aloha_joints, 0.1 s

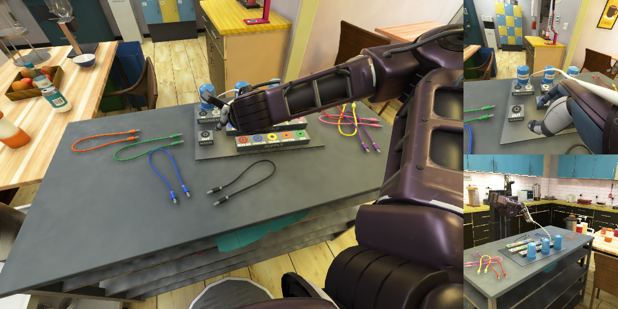R joints 118 51 -120 133 45 -72 145, 502 -134 179, 38 41 -83, 76 -65 3, 16, tips 13 19 104, 13 60 105, 5 37 62, -8 34 55, -18 33 50. Torso joints 652. Base. Head -20 50. Camera 124 -29 509, 61 -22 -77, -34 -94 0
[2.062, 0.886, -2.102, 2.318, 0.785, -1.256, 2.529, 0.20, 0.013, 0.019, 0.104, 0.013, 0.060, 0.105, 0.005, 0.037, 0.062, -0.008, 0.034, 0.055, -0.018, 0.033, 0.050, 0.652, 0.000, 0.000, 0.000, -0.345, 0.870]

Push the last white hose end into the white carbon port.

[2.062, 0.887, -2.101, 2.319, 0.785, -1.255, 2.528, 0.20, 0.013, 0.019, 0.104, 0.012, 0.059, 0.105, 0.005, 0.037, 0.062, -0.008, 0.034, 0.055, -0.018, 0.033, 0.050, 0.652, 0.001, 0.006, -0.008, -0.345, 0.870]
